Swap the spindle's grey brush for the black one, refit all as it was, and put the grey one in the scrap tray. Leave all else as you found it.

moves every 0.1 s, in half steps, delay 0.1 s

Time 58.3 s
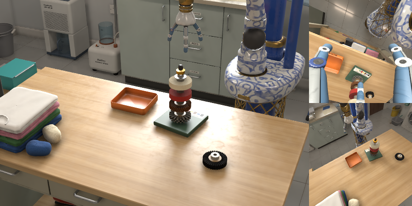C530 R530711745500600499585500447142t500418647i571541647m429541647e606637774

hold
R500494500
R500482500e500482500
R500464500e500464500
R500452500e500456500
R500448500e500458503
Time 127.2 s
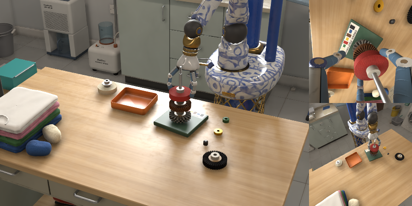C530 R526732675488598484441480422095t500450647i551529647m449528646e583622728

hold
hold
R501480501
R501458501
R500436500
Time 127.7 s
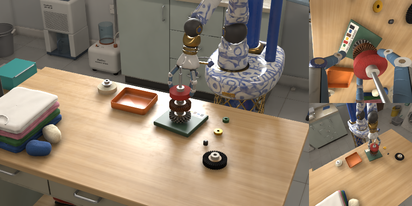C530 R526731675488598484441480422089t500452647i548526647m452525647e584622729

R500422500
R499418499494500503500
R499422499491500505500
R497426497491500505500
R499428496496500504500
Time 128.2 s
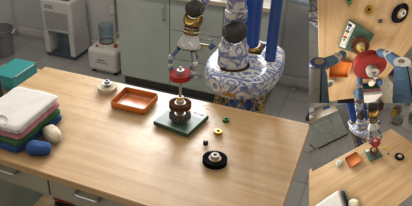C530 R526709675485597480441475423086t500452647i547524647m453524647e581619746

R500426497
R504426496499500501500
R524436485
R549454470
R574482456
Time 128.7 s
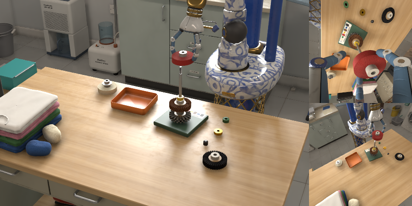C530 R530690673484596478442473423085t500452647i546524647m454523647e579618756

R590510452
R591540462
R584564475
R578578483
R574584487
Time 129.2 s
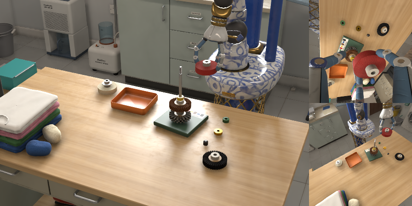C530 R552699662483596479442473423084t500452647i546524647m455523647e582618753

R571586490
R571584490
R571584490
R572584489
R572584489e546512442
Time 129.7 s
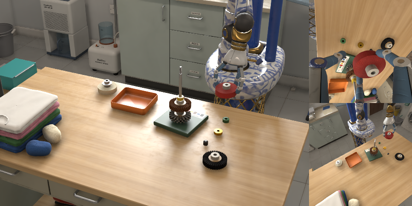C530 R572722659483596479442473423084t500452647i545524647m455523647e587619742

R570584489
R570584489
R565586490
R551592493
R530594496
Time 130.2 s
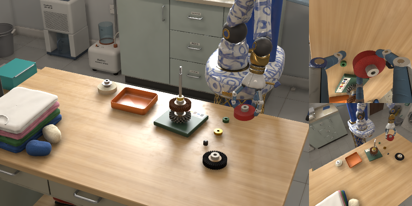C530 R591746655483596479442473423083t500452647i545524647m455523647e602625725

R513580499502500496500
R503558500504500496500
R497534500507500493500
R499516499510500490500
R497508497513500490500
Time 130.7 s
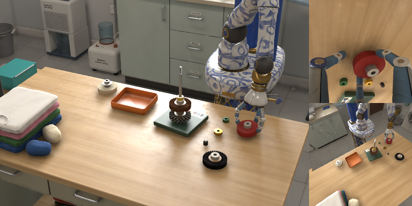C530 R594763655487598483441479422083t500452647i545524647m455523647e607633710

R499506499513500490500
R499506499511500492500t500497500i498501500m502502500
R499506499509500492500t500490500i504505500m495506500
R499502499506498494500t500486500i509507500m491508500
Rt500489500i509507500m491507500
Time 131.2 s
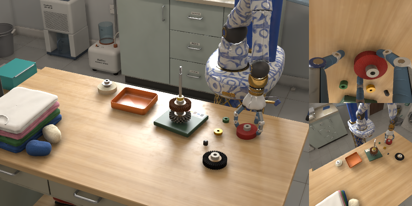C530 R593765654494600493439490421088t500448647i546525647m454525647e599635705

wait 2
R500500500
hold
R500498500t500498500i501501500m498501500
R500482500t500496500i502501500m497501500
R500460500501500499500
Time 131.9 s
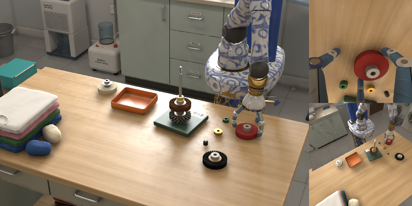C530 R593765654495600494440492420111t500437647i555532647m445532647e598635704

R497436503
R489422505
R462432515499502501500
R430450525497502503500
R413466534497500503500
